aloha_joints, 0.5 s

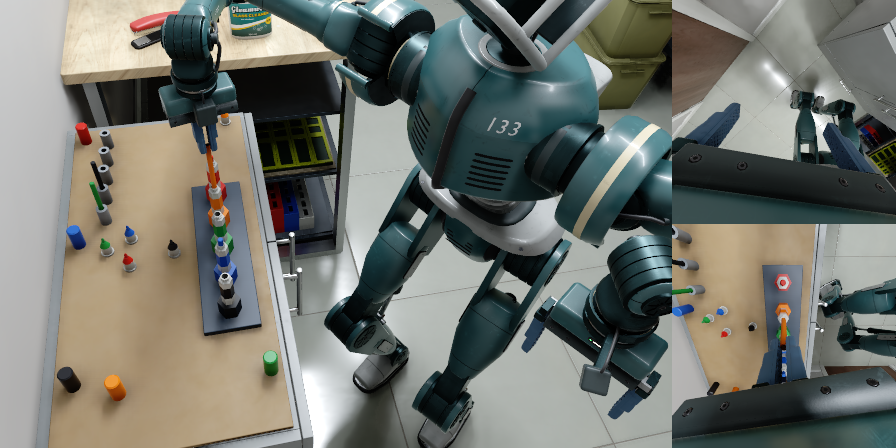R joints 118 80 -102 122 -77 101 153, 343 -345 232, -1 0 -100, -94 35 1, 8. L joints -2 110 23 130 -62 92 -135, 298 320 276, 0 0 -100, 0 -100 0, 110. Torso joints 376. Base. Camera 751 322 939, -48 -43 -77, -70 71 4
[-0.037, 1.920, 0.400, 2.262, -1.075, 1.608, -2.363, 1.00, 2.059, 1.395, -1.784, 2.132, -1.347, 1.762, 2.679, 0.07, 0.376, 0.000, 0.000, 0.000]

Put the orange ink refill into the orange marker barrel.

[-0.037, 1.920, 0.400, 2.262, -1.075, 1.608, -2.363, 1.00, 1.956, 1.428, -1.831, 2.174, -1.455, 1.647, 2.673, 0.00, 0.376, 0.000, 0.000, 0.000]
